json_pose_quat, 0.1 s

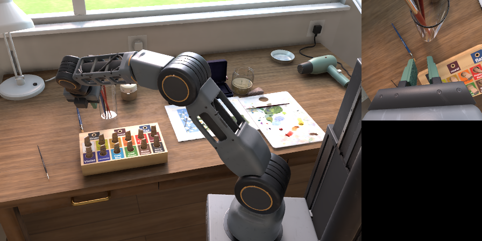R 555 -324 137, -2 -53 -85, -100 2 1, 25. Base. Camera 256 614 794, 1 -79 -61, -100 -3 3
{"arm": {"position": [0.555, -0.324, 0.137], "rotation": [0.199, 0.673, -0.688, 0.188], "gripper": 0.025}, "base": [0.000, 0.000, 0.000]}

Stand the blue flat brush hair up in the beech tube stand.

{"arm": {"position": [0.557, -0.322, 0.137], "rotation": [0.181, 0.701, -0.665, 0.184], "gripper": 0.022}}
